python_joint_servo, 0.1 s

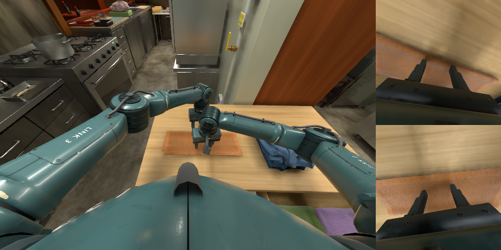R joints 58 27 -79 103 56 -90 65, 423 -72 842, 11 1 -99, -12 99 -1, 57. L joints 77 -12 -102 35 96 -80 -126, 520 -61 841, -13 -1 -99, 12 -99 -1, 57. Torso joints 420. Base. Head 0 49. Camera 107 0 1345, 66 0 -75, 0 -100 0
right.servo_j([1.011, 0.479, -1.374, 1.801, 0.974, -1.567, 1.141])
right.gripper.move(0.057)
left.servo_j([1.351, -0.215, -1.775, 0.608, 1.680, -1.391, -2.201])
left.gripper.move(0.057)
torso.move(0.420)
base.move(0.000, 0.000, 0.000)
head.move(0.001, 0.851)

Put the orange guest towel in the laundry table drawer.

right.servo_j([0.997, 0.445, -1.368, 1.757, 0.952, -1.571, 1.215])
left.servo_j([1.335, -0.236, -1.779, 0.581, 1.661, -1.385, -2.289])
head.move(0.002, 0.851)
